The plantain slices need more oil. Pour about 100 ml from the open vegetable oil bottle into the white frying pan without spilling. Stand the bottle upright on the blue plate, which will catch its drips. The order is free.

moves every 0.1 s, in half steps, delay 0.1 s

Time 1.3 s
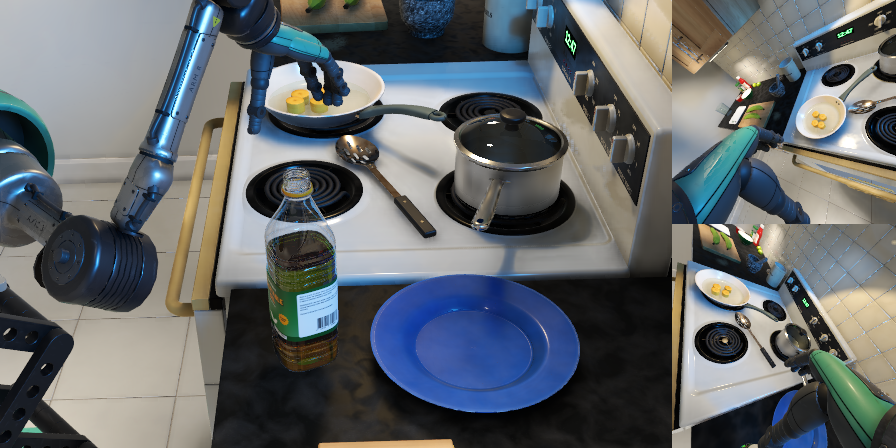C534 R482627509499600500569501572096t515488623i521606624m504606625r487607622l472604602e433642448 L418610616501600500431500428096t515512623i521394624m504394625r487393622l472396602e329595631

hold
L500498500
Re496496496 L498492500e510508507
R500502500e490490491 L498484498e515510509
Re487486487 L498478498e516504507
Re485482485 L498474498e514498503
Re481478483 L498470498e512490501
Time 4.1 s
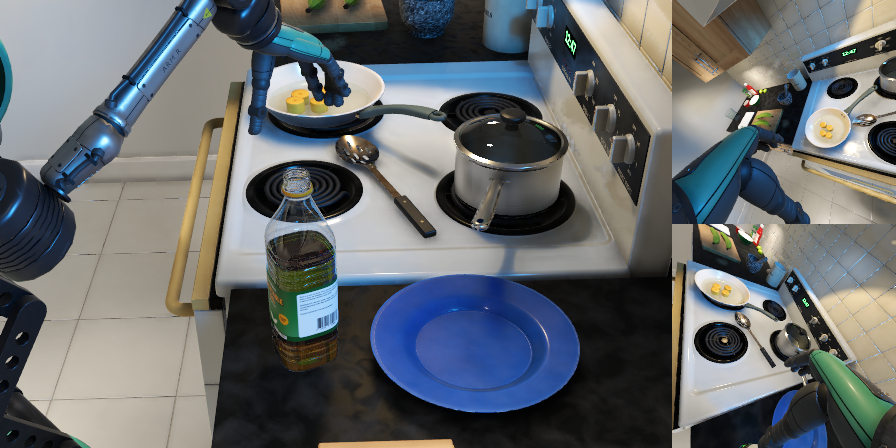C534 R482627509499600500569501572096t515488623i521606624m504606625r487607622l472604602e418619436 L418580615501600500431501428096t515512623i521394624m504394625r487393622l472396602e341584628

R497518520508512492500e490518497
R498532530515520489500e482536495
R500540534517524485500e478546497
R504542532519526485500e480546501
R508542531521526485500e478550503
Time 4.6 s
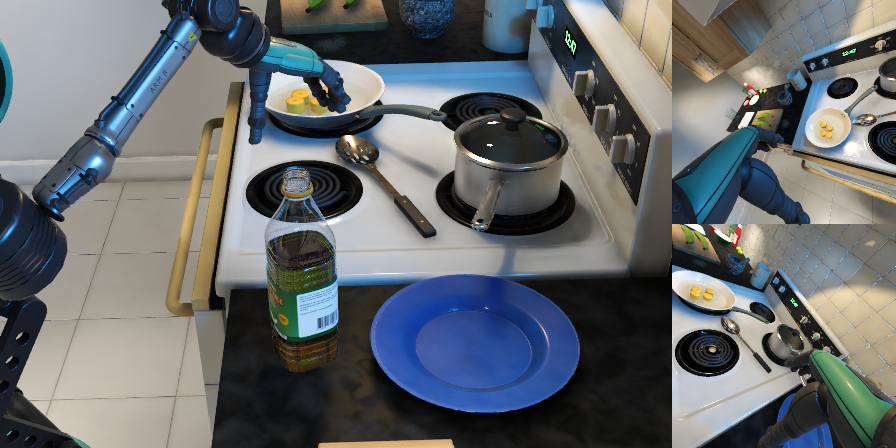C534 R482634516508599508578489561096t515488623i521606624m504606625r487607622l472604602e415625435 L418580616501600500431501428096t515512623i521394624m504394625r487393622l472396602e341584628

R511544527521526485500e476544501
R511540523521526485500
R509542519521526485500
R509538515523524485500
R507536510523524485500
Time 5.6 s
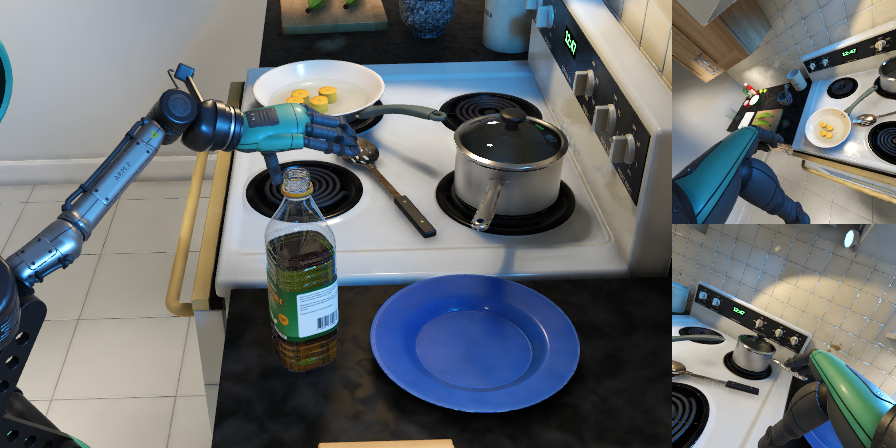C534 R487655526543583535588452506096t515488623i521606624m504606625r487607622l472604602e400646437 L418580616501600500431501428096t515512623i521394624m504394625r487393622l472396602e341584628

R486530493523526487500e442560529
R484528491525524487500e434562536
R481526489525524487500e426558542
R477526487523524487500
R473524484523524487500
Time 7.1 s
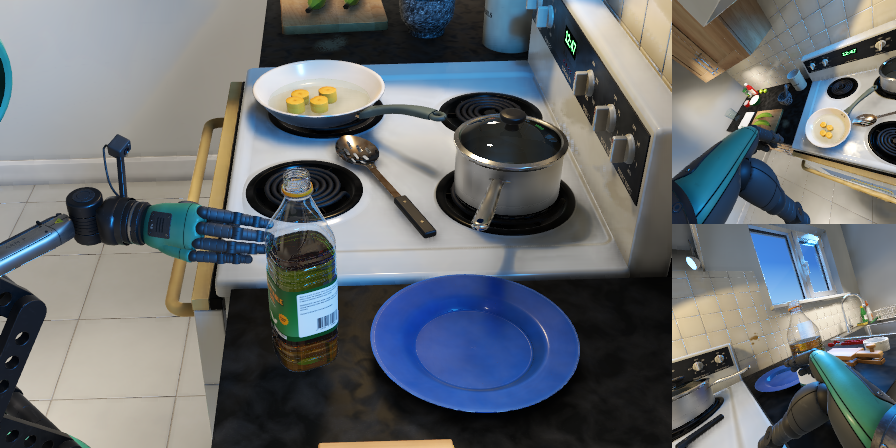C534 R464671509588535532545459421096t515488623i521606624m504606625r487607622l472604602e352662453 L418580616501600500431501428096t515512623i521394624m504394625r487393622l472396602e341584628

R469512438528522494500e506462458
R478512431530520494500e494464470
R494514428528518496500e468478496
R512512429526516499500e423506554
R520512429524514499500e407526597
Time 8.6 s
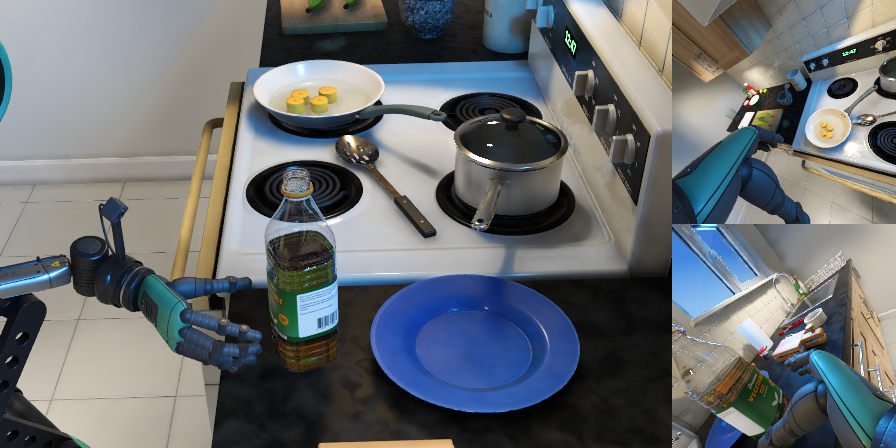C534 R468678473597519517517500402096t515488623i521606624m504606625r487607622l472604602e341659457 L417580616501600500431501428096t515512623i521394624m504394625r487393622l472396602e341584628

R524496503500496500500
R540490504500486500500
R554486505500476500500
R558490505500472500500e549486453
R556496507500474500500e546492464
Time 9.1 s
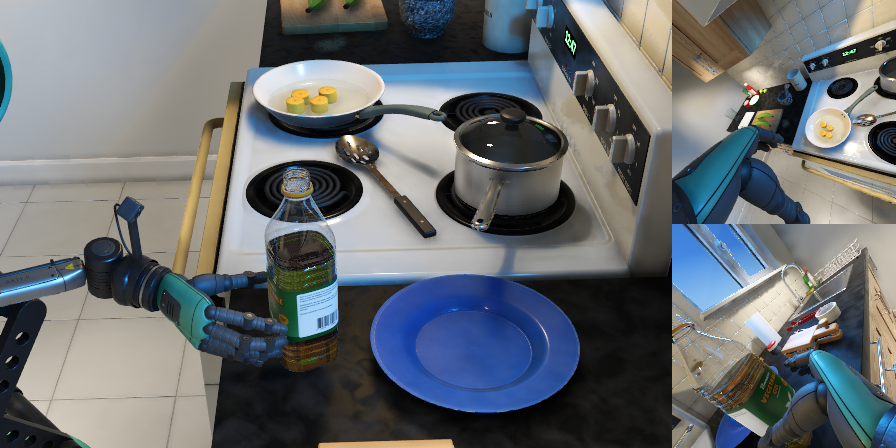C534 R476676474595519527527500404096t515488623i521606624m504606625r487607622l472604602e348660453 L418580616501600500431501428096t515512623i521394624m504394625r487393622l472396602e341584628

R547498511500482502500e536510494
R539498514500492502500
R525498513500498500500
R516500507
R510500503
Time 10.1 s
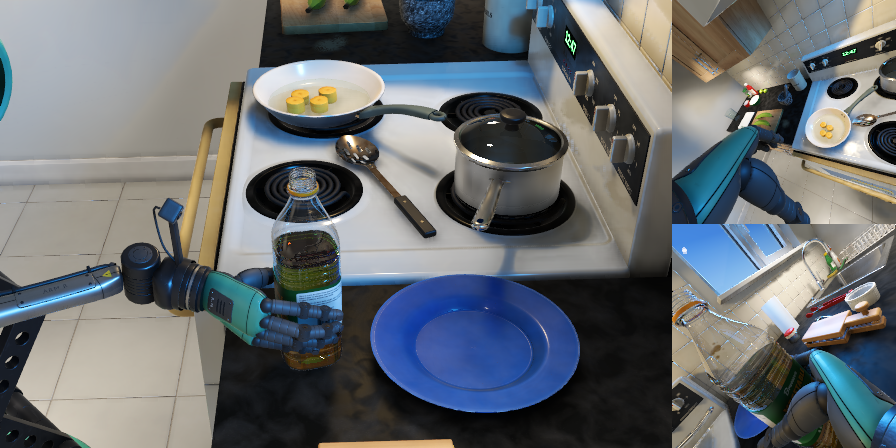C534 R489675478590519540541500409096t515487623i521606624m504606625r487607622l472604602e359662450 L418580616501600500431501428096t515512623i521394624m504394625r487393622l472396602e341584628

Ri500494501m500495500r500495500
Ri500493501m500495500r500495500l500497501
Ri500495500m500495500r500495500l500497502
Ri500495500m500495500r500495500l500499501
Ri500496500m500495500r500495500l500501500
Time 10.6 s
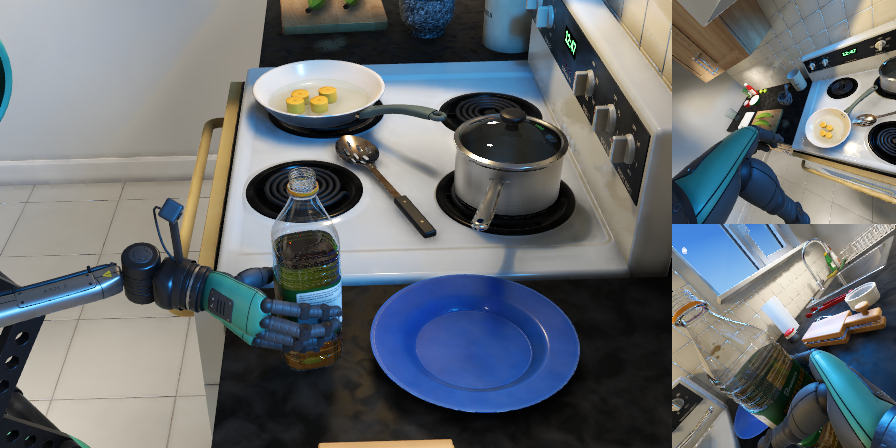C534 R489675478590519540540500409095t515488623i521596626m504599625r488599622l472600605e359662450 L418580615501600500431501428096t515512623i521394624m504394625r487393622l472396602e341584628

Ri500495500m500495500r500495500l500498501
Ri500496500m500495500r500495500l500496502
Ri500496500m500495500r500495500
Ri500501500m500495500r500495500l501497501
Ri500501500m500495500r500495500l501496502
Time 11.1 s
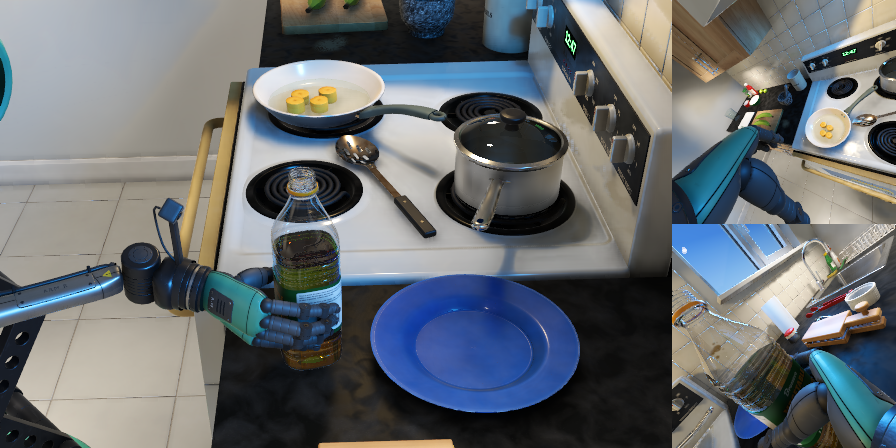C534 R489675478590519540540500409088t515488623i521591625m504591625r488591622l472596606e359662450 L418580616501600500431501428096t515512623i521394624m504394625r487393622l472396602e341584628

Rt500510503i500498500m500499500r500496500l500495502
Rt500524504i500491500m500497500r500498500l500493502
Rt501537503i500484500m500493499r500497500
R500500498t501540501i500481500m500489499r500494500
Rt500533500i499479499m500487498r500493500l500498501
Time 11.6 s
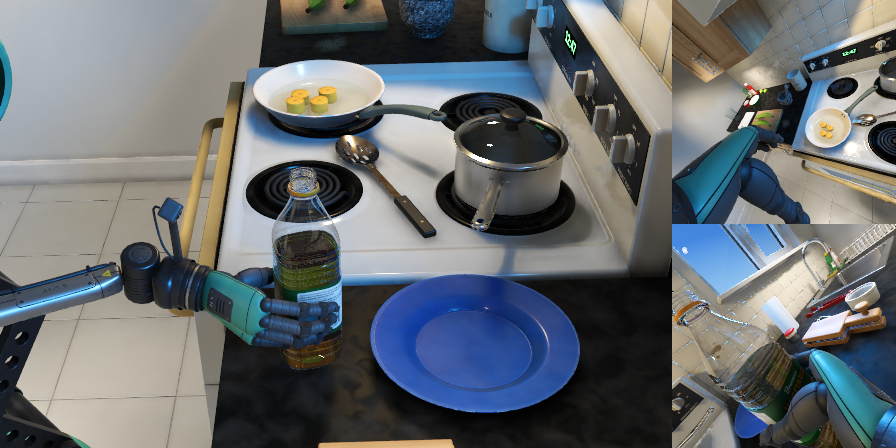C534 R489675478590519540541500409076t516498625i521590625m504590625r487589622l473588609e359662450 L417580616501600500431501428096t515512623i521394624m504394625r487393622l472396602e341584628

R500496498l500497501
R500488498r501493500l500498500
R502470500l500499500
R502452500e500498498
R498436502e500496494
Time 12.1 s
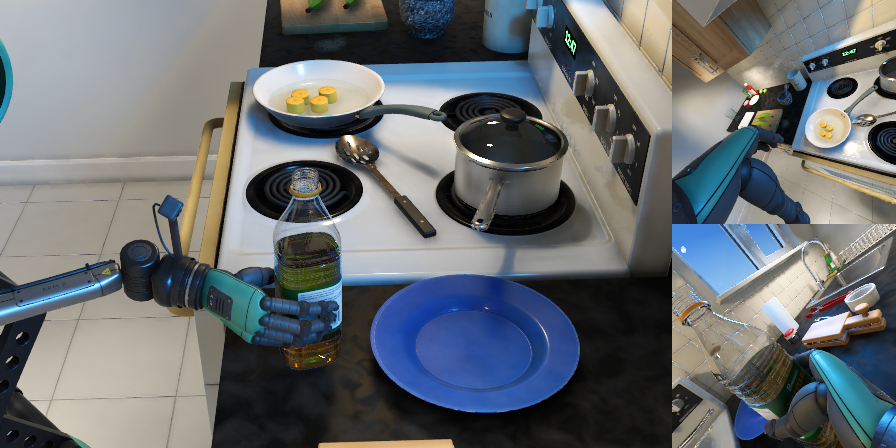C534 R489673478590519540540500408066t513506626i520588626m503588625r487587622l472587609e359661449 L418580615501600500431501428096t515512623i521394624m504394625r487393622l472396602e341584628

R494434504e502494492
R496446504e504498496
R498464500e502502502
R500480500e500504504
Re500502502
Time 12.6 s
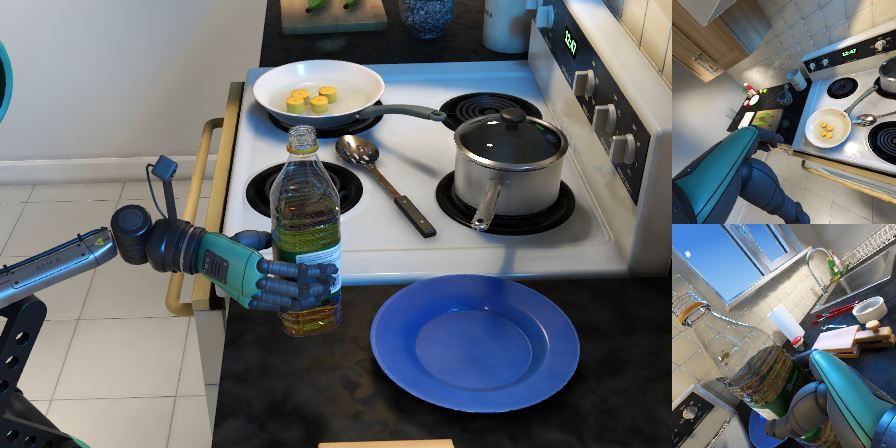C534 R489660478590519540541500409066t513506626i520588626m503588625r487587622l472587609e359661448 L418580616501600500431501428096t515512623i521394624m504394625r487393622l472396602e341584628

hold
hold
R496496500t504525499m501490499r500493499l500498500
hold
R498496504
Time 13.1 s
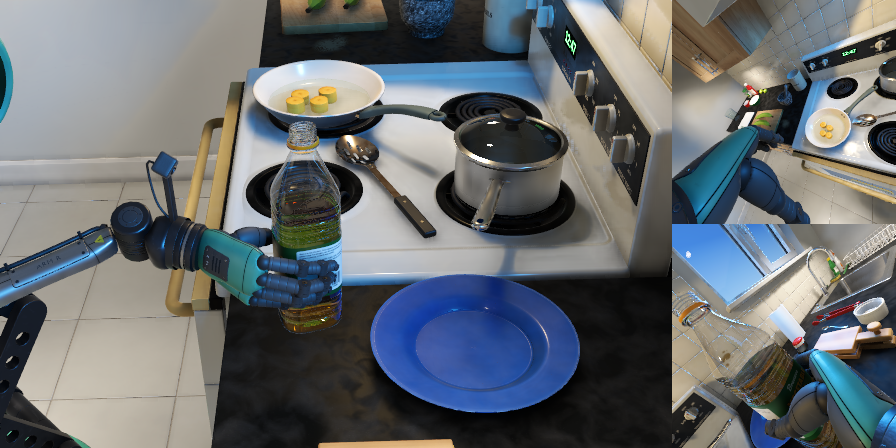C534 R489659478590519540541500409066t513507626i520588626m503588625r487587622l472587609e359662449 L418580615501600500431501428096t515512623i521394624m504394625r487393622l472396602e341584628

R499494512
R499494526
R500494544498498500500e520514509
R502494564496498500500e529520514
R503494584490494499500e539526518
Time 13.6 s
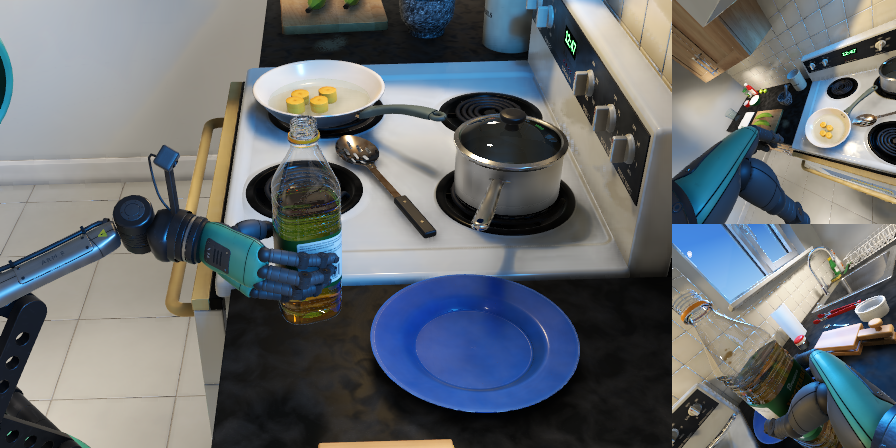C534 R489659483590519540541499409066t515507626i520588626m503588626r487587622l472586609e361664451 L418580615501600500431501428096t515512623i521394624m504394625r487393622l472396602e341584628

R503492594482492497500e547526519
R503494596474490497500t501524499i501481499r501493500e551522515
R503492594468488496500e555516513
R503494590466488498500e557512513
R503494590466488498500e559510517
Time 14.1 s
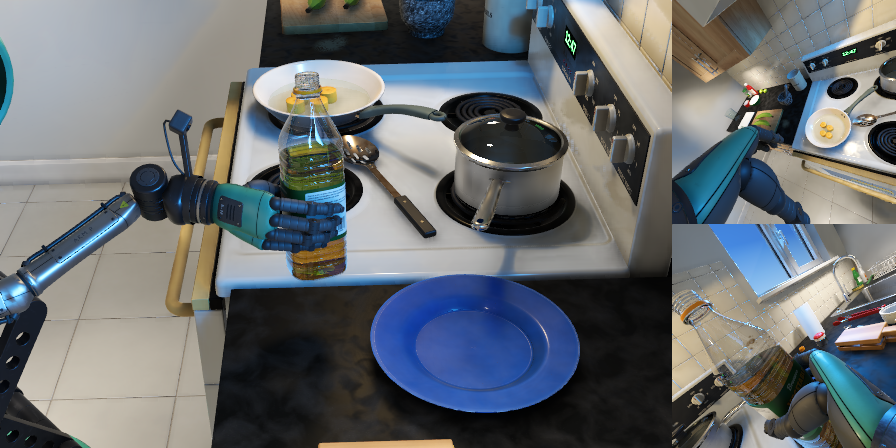C534 R490659508587524542547481414066t514507626i520588626m503588626r487587622l472586609e374670456 L418580616501600500431501428096t515512623i521394624m504394625r487393622l472396602e341584628

R503494590466488498500e561510521
R501496590466488498500e561510525
R501496590466488500500e560510531
R503496590468488502500e560508537
R503498590468488502500e558506543
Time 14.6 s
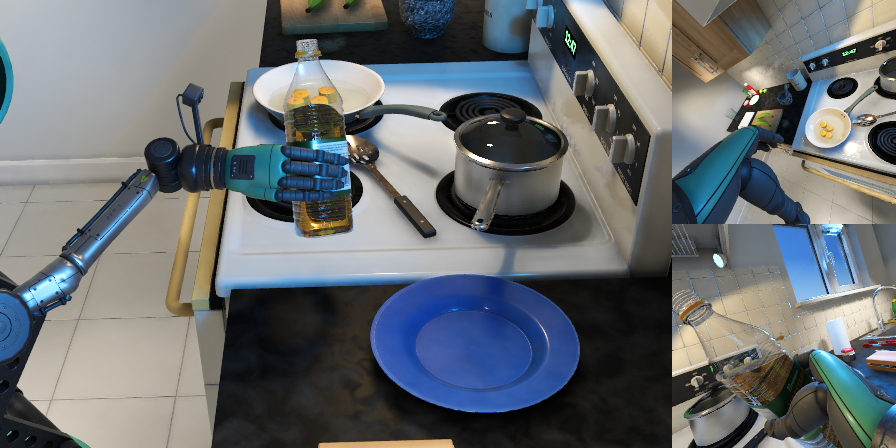C534 R491659533583537541555455430066t514506626i520587626m503587626r487587622l472586609e391674463 L418580616501600500431501428096t515512623i521394624m504394625r487393622l472396602e341584628

R501498590466490502500e553506551
R501498592466490502500e551506559
R503500594466492502500e547504565
R503502594464494500500e542504572
R501502596464496500500e538502580
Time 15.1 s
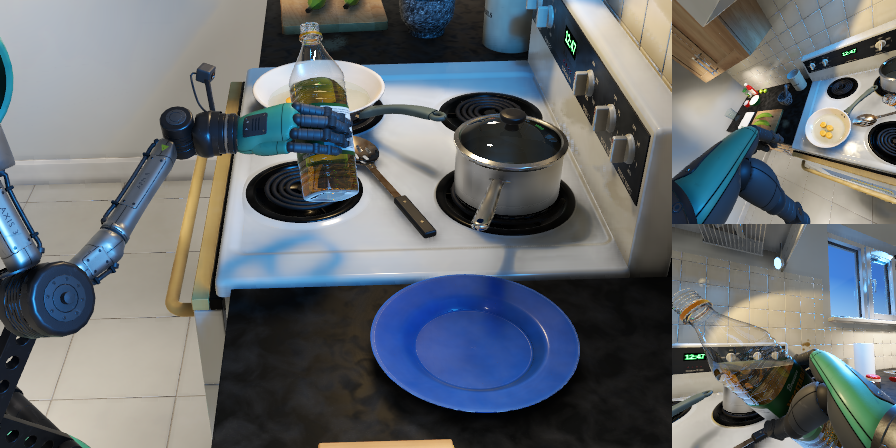C534 R493661558579550534561437452066t515506626i520587626m504587626r487586622l472586609e405675478 L418580616501600500431501428096t515512623i521394624m504394625r487393622l472396602e341584628

R501506598466496500500t501524500l501501500
R501504596466498498500
R499506590468500498500
R500506580474498499500t500525499r500494500l500499500
R498502566480498499500
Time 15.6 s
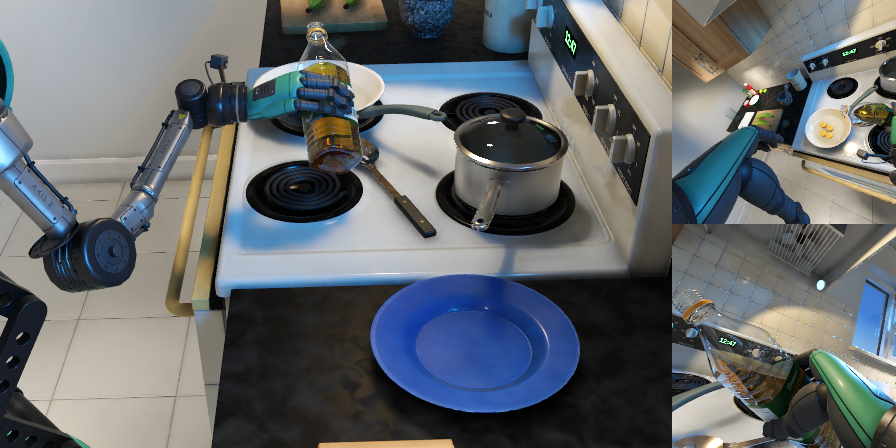C534 R494664583580558517560424477066t515504626i521586626m504586626r487585622l473587609e413675501 L418580616501600500431501428096t515512623i521394624m504394625r487393622l472396602e341584628

R497500548486498497500
R496500532492498500500t501532496i500482497m500491498r501495499l500499500
R497498518
R498494506500500500500t501533496i500481497m500490498
Rt501535496i500480498m500489499l500499500
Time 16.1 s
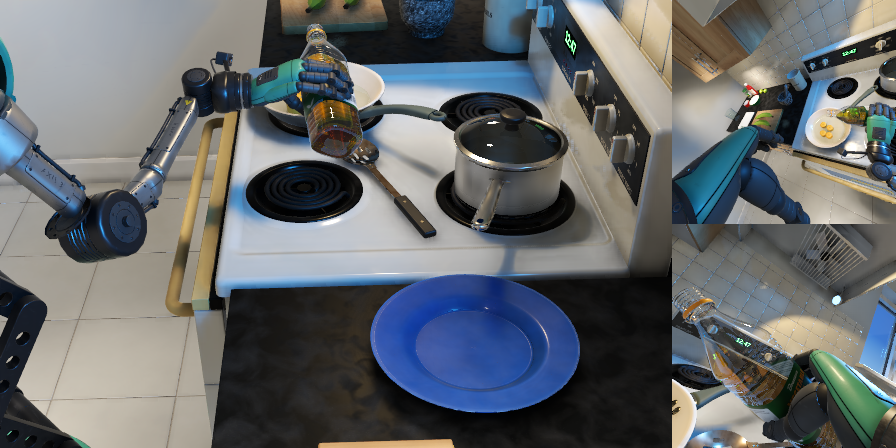C534 R494665596581558511559421487065t516504625i521585625m504585625r487584622l473585609e414672513 L418580616501600500431501428096t515512623i521394624m504394625r487393622l472396602e341584628

hold
hold
hold
hold
R496494498
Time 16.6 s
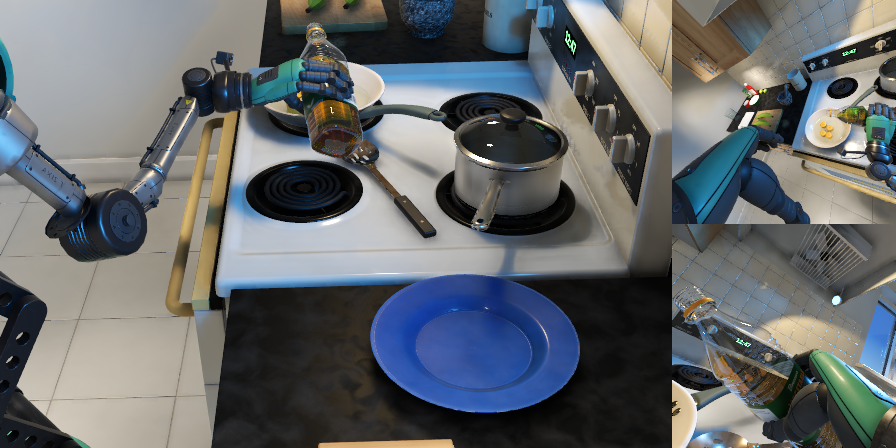C534 R494665596581558511559421486065t516504625i521584626m503584626r488583622l473584609e414672513 L418580616501600500431500428096t515512623i521394624m504394625r487393622l472396602e341584628

hold
hold
hold
hold
hold
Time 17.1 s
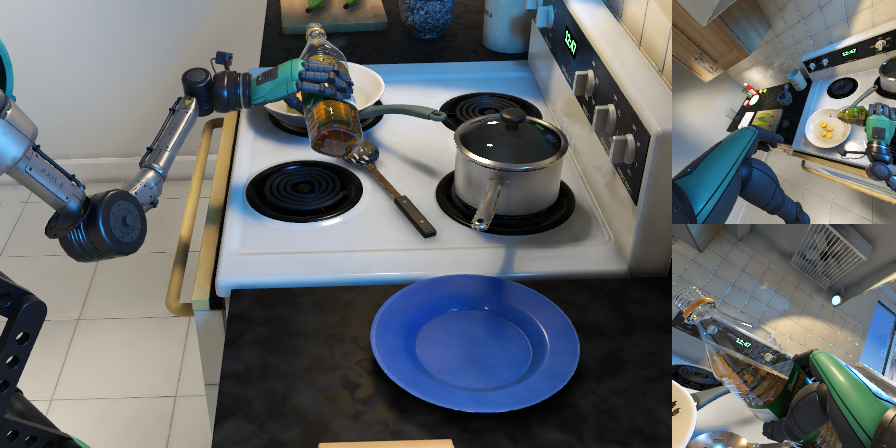C534 R494665596581558511559421486065t516504625i521584626m503584626r488583622l473584609e414672513 L418580616501600500431500428096t515512623i521394624m504394625r487393622l472396602e341584628

R496496500496500500500
R496496498494500500500
R496498498492500500500
R498500498490500499500
R498500498490500499500
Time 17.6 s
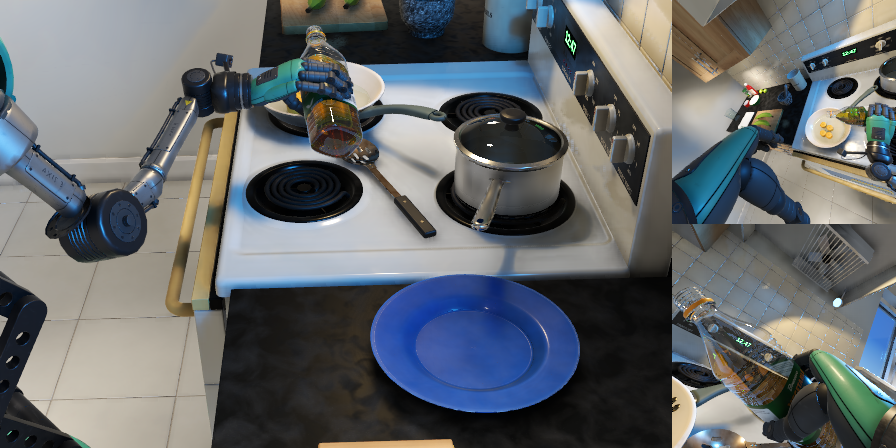C534 R494666595581558509559420490065t516504625i521584626m503584626r488583622l473584609e415672513 L418580616501600500431500428096t515512623i521394624m504394625r487393622l472396602e341584628

R496498500490500499500
R496500500490500499500
R496500500490500499500
R496498500492500500500
R498496500
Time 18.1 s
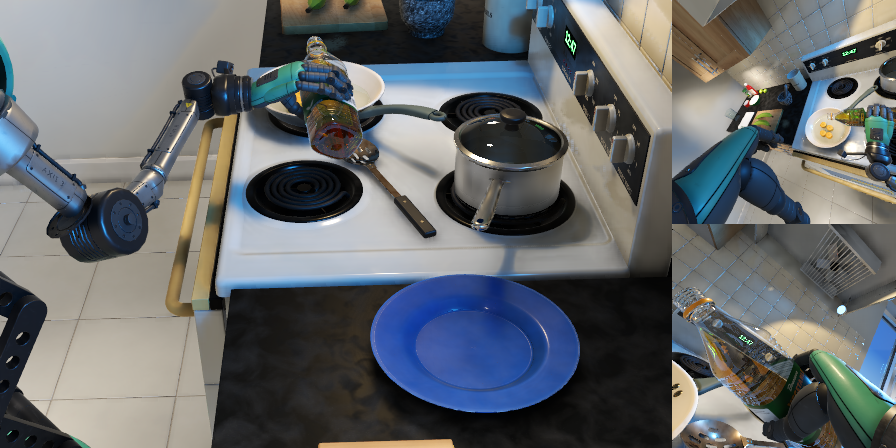C534 R494667595581558503558419497065t516504625i521584626m504584626r488583622l473584609e415672513 L418580616501600500431500428096t515512623i521394624m504394625r487393622l472396602e341584628

R498496500498500500500
hold
hold
hold
hold
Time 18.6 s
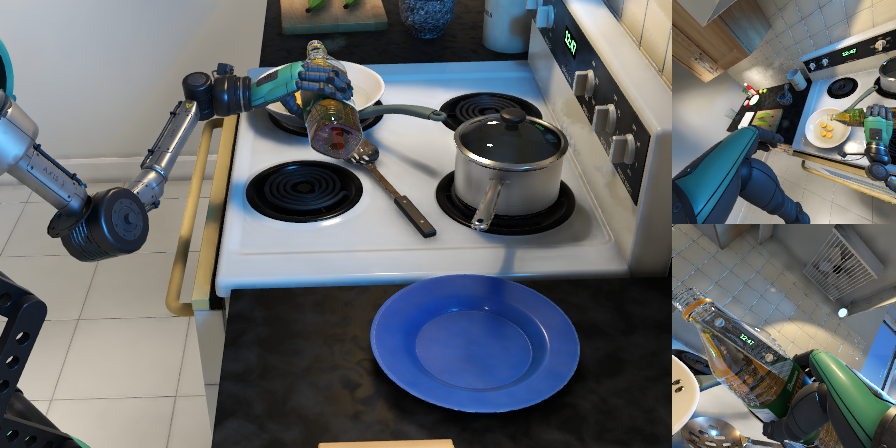C534 R494667595581558502558419499065t516504625i521584626m504584626r488583622l473584609e415672513 L418580616501600500431500428096t515512623i521394624m504394625r487393622l472396602e341584628

hold
hold
hold
hold
R496496498498500500500
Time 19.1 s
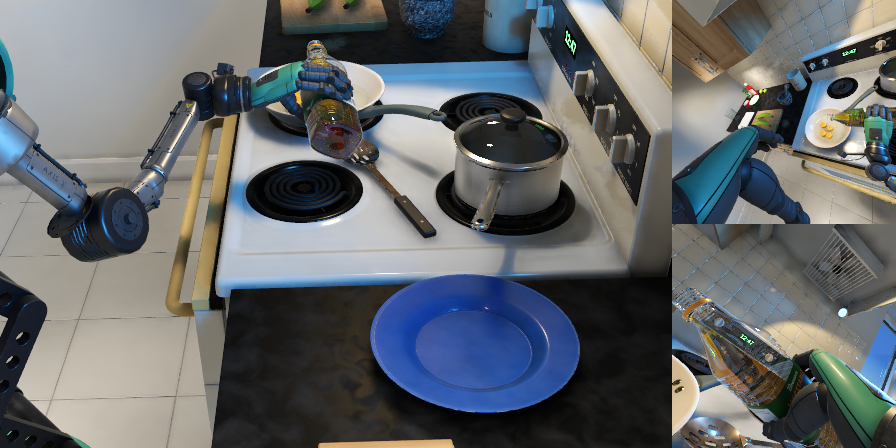C534 R494667595581558502558419499065t516504625i521584626m504584626r488583622l473584609e415672513 L418580616501600500431500428096t515512623i521394624m504394625r487393622l472396602e341584628

R496498498496500500500
R498498498496500500500
R498498500496500500500
R496496500496500500500
R496492500496500500500
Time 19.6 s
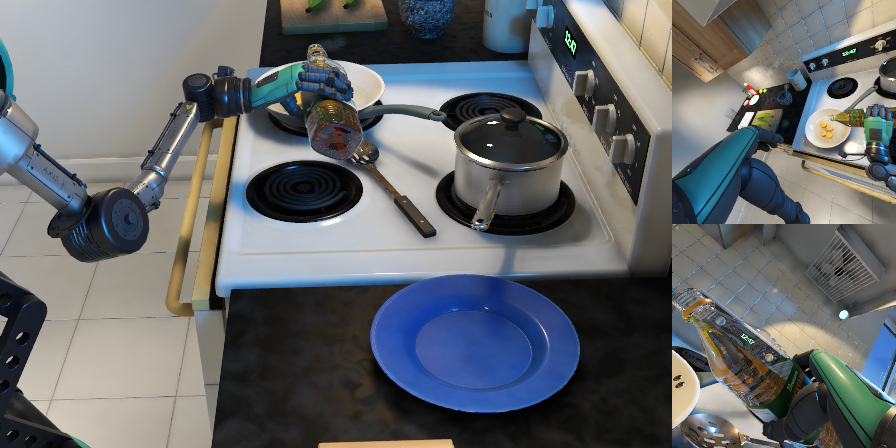C534 R494668595582558500558418502065t516504625i521584626m504584626r488584622l473584609e415672512 L418580616501600500431500428096t515512623i521394624m504394625r487393622l472396602e341584628

R496490498496500500500
R498490498496500500500
R498492500
hold
hold
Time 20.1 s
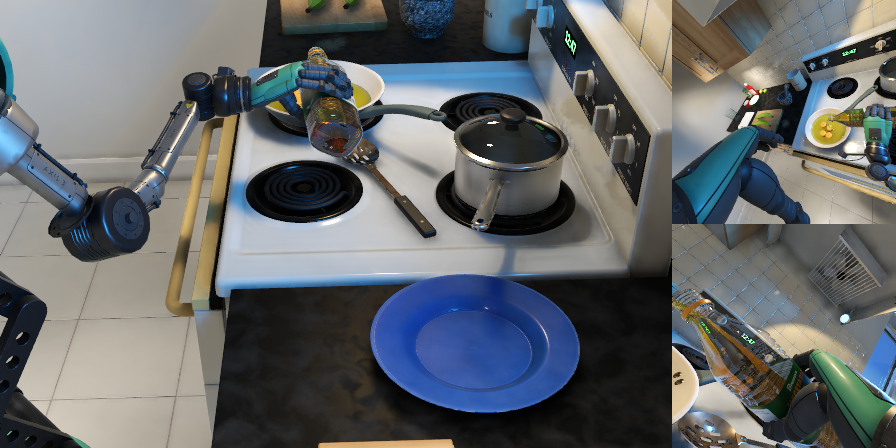C534 R494667595582557498557418505065t516504625i521584626m504584626r488584622l473584609e416671513 L418580616501600500431500428096t515512623i521394624m504394625r487393622l472396602e341584628

hold
hold
hold
hold
hold
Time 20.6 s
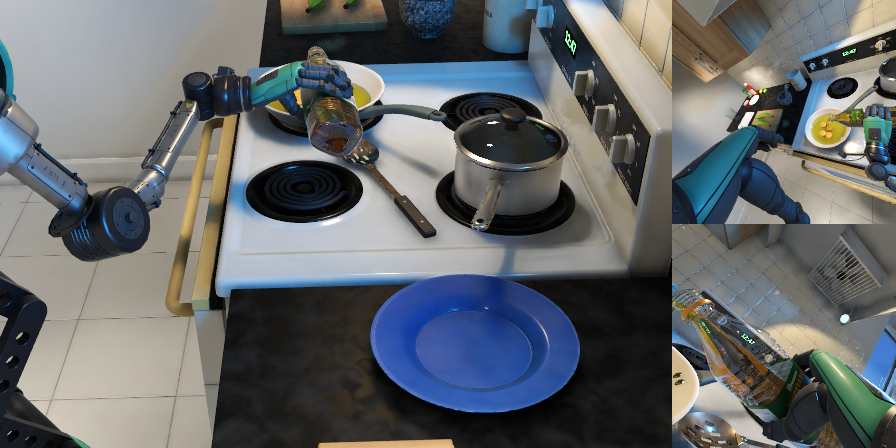C534 R494667595582557498557418505065t516504625i521584626m504584626r488584622l473584609e416671513 L418580616501600500431500428096t515512623i521394624m504394625r487393622l472396602e341584628

hold
hold
hold
hold
hold
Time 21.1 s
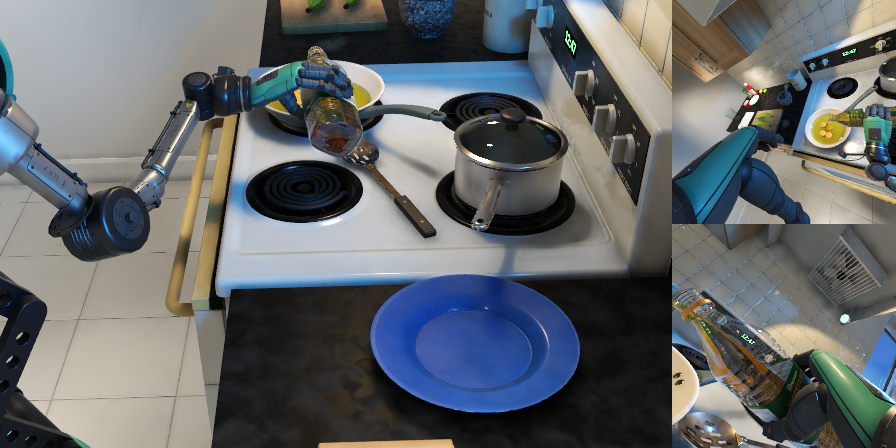C534 R494667595582557498557418505065t516504625i521584626m504584626r488584622l473584609e416671513 L418580616501600500431500428096t515512623i521394624m504394625r487393622l472396602e341584628

hold
hold
hold
hold
hold
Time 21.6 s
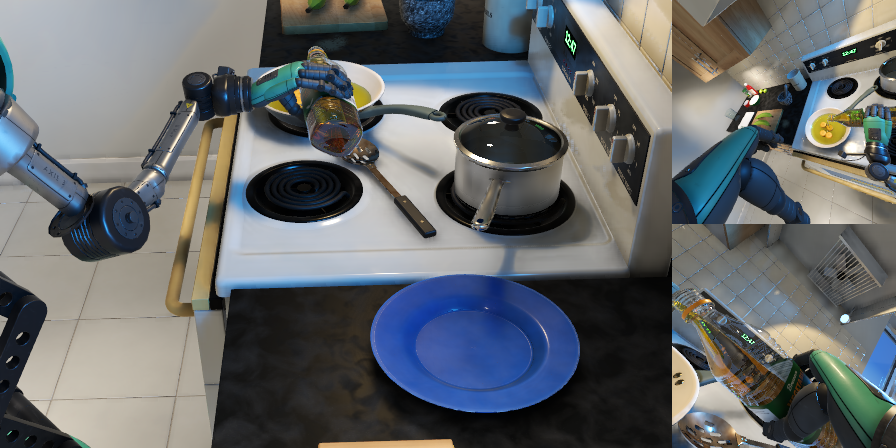C534 R494667595582557498557418505065t516504625i521584626m504584626r488584622l473584609e416671513 L418580616501600500431500428096t515512623i521394624m504394625r487393622l472396602e341584628

hold
hold
hold
hold
hold
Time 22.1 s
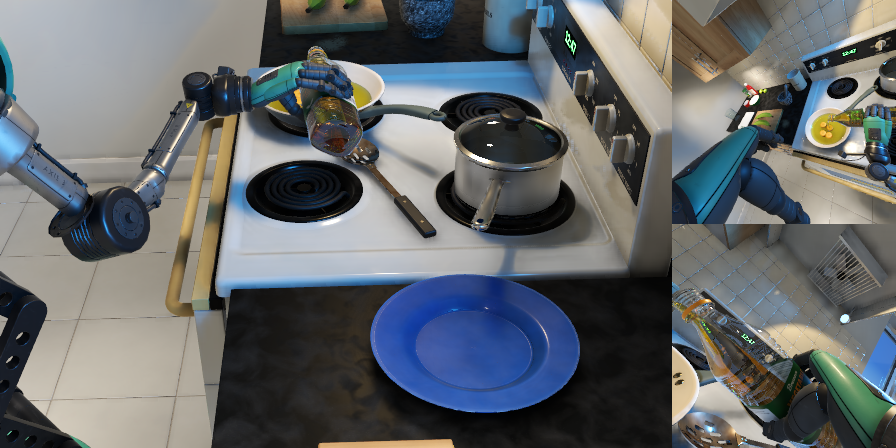C534 R494667595582557498557418505065t516504625i521584626m504584626r488584622l473584609e416671513 L418580616501600500431500428096t515512623i521394624m504394625r487393622l472396602e341584628

hold
hold
hold
hold
hold
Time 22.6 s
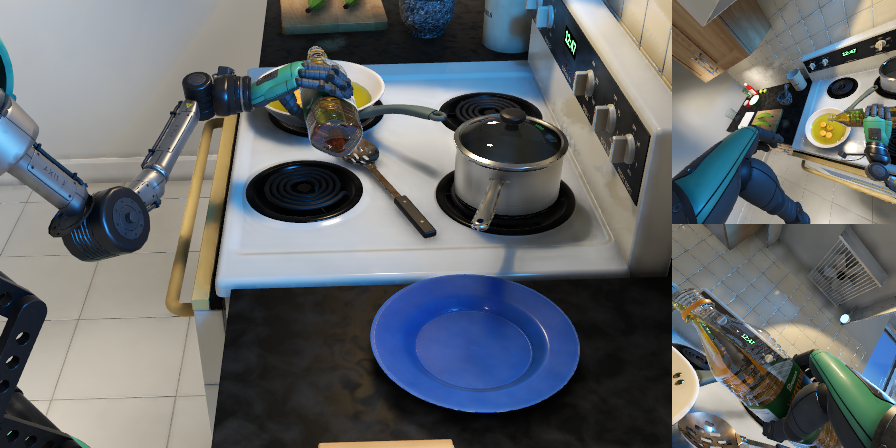C534 R494667595582557498557418505065t516504625i521584626m504584626r488584622l473584609e416671513 L418580616501600500431500428096t515512623i521394624m504394625r487393622l472396602e341584628

hold
hold
hold
hold
hold
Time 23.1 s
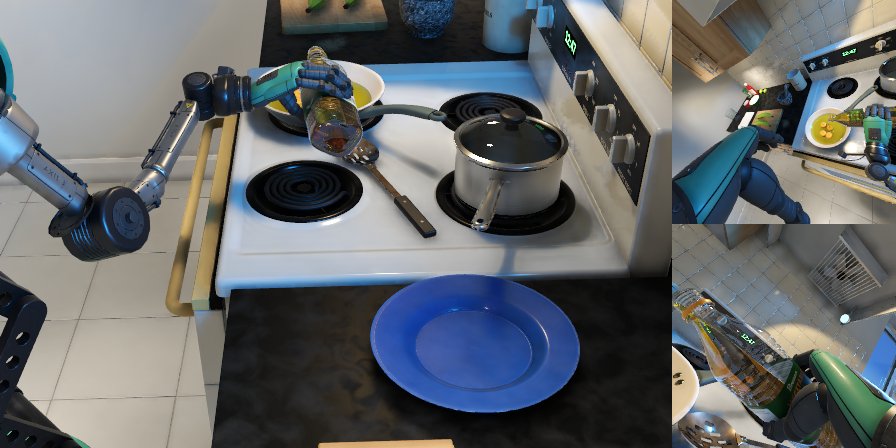C534 R494667595582557498557418505065t516504625i521584626m504584626r488584622l473584609e416671513 L418580616501600500431500428096t515512623i521394624m504394625r487393622l472396602e341584628

hold
hold
hold
hold
hold
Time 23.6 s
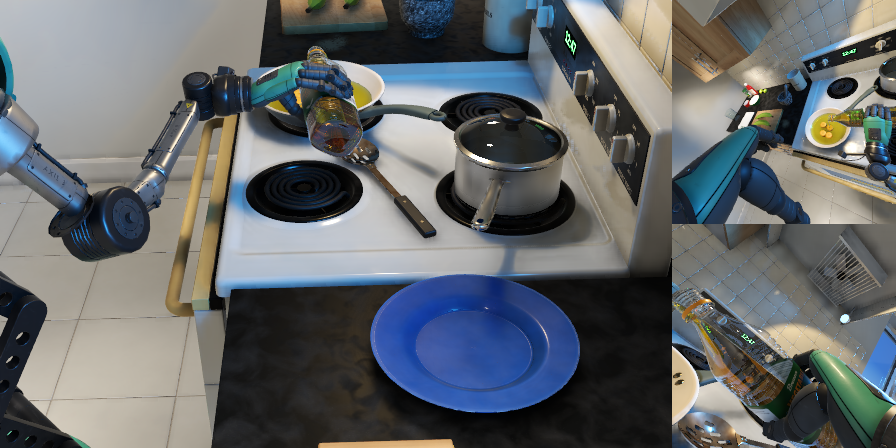C534 R494667595582557498557418505065t516504625i521584626m504584626r488584622l473584609e416671513 L418580616501600500431500428096t515512623i521394624m504394625r487393622l472396602e341584628

hold
hold
hold
hold
hold
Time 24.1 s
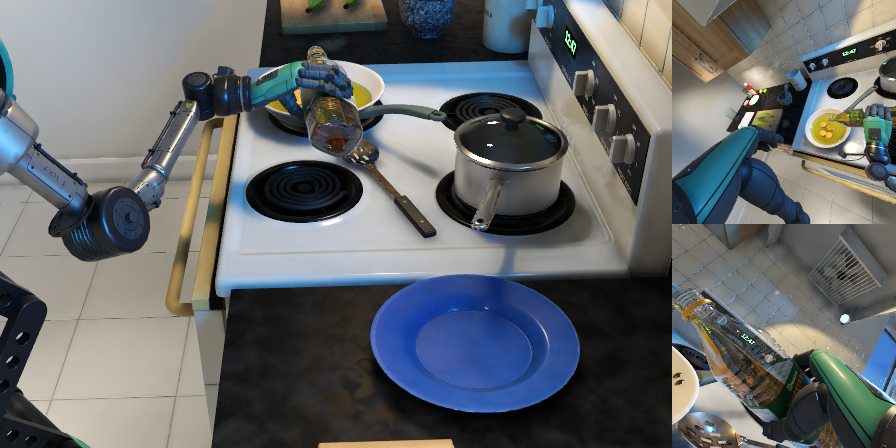C534 R494667595582557498557418505065t516504625i521584626m504584626r488584622l473584609e416671513 L418580616501600500431500428096t515512623i521394624m504394625r487393622l472396602e341584628

hold
hold
hold
hold
hold
